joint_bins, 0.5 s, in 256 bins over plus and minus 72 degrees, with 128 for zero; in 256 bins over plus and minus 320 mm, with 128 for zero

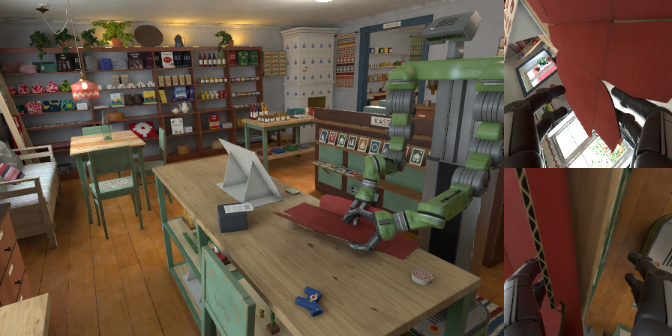R joints -24 -25 53 81 29 -107 -134, 491 -40 -10, 35 7 -94, -92 -19 -35, 119, tips 18 -68 147, 18 67 147, -18 68 147, -18 -68 147. L joints 11 0 49 43 86 -71 -96, 704 112 77, 64 -69 -34, 28 62 -73, 66, tips 18 41 143, 18 -41 143, -18 -40 143, -18 43 143. Torso joints 701. Base. Camera 1427 818 607, -44 -85 -29, -88 47 -5

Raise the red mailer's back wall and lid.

128 128 128 128 128 128 128 209 128 128 128 128 128 128 128 128 128 128 128 128 132 126 120 139 147 104 86 133 128 128 128 128 128 128 128 128 128 128 127 128 128 128 128 128
